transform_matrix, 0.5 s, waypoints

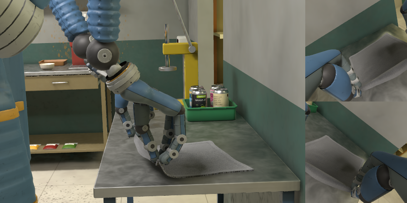R 493 -223 934, 0 0 -100, 86 -52 0, 0, tips 26 64 198, 35 86 201, 7 82 199, -22 81 194. L 635 15 934, 0 0 -100, -85 52 0, 0, tips 26 -62 199, 36 -85 201, 7 -81 198, -22 -81 194. Camera -401 -1082 1313, 70 69 -19, 70 -72 -3
right matrix: 0.519 0.855 -0.004 0.493 0.855 -0.519 -0.004 -0.223 -0.006 -0.001 -1.000 0.934; gripper: 0.000; thumb: 0.026 0.064 0.198; index: 0.035 0.086 0.201; middle: 0.007 0.082 0.199; ring: -0.022 0.081 0.194
left matrix: -0.519 -0.855 -0.001 0.635 -0.855 0.519 -0.004 0.015 0.004 -0.001 -1.000 0.934; gripper: 0.000; thumb: 0.026 -0.062 0.199; index: 0.036 -0.085 0.201; middle: 0.007 -0.081 0.198; ring: -0.022 -0.081 0.194

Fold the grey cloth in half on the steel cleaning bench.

right matrix: 0.493 0.870 -0.001 0.596 0.870 -0.493 0.002 -0.281 0.001 -0.002 -1.000 0.974; thumb: 0.031 0.101 0.183; index: 0.035 0.063 0.191; middle: 0.008 0.073 0.195
left matrix: -0.499 -0.866 -0.004 0.733 -0.866 0.499 0.004 -0.042 -0.002 0.005 -1.000 0.974; thumb: 0.030 -0.100 0.183; index: 0.035 -0.061 0.191; middle: 0.008 -0.075 0.195
